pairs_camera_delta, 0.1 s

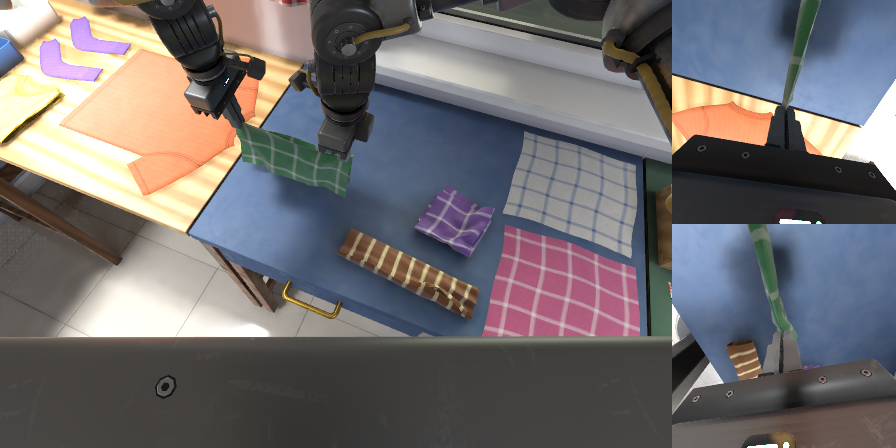R 15 -132 617, 2 35 94, 36 -88 32, 2. L -197 -206 656, 8 37 93, -37 88 -32, 2. Base. Head 0 62. Camera 1410, 0 -47 -88

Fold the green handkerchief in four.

R: position x=-3 y=+7 z=-1 rotation rx=+1.0 ry=+0.0 rz=+0.0 grip=+2 | L: position x=-3 y=+8 z=+0 rotation rx=+0.3 ry=+0.3 rz=-0.1 grip=+2 | base forward=+0 left=+0 turn_left=+0.0 | head pan=-0.2 tilt=+0.0
